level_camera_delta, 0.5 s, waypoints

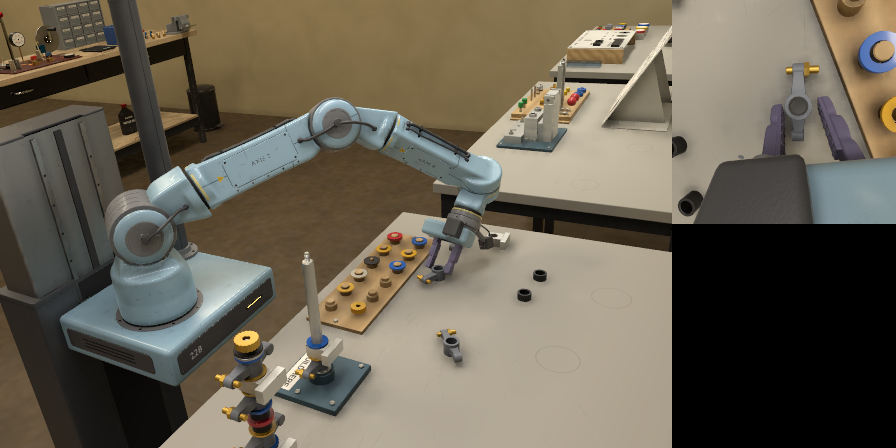R 170 640 1096, -43 77 -48, -74 0 67, 34. Base. Camera 666, -4 43 90, 100 9 0

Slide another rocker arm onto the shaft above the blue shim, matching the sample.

R498501499500500500483
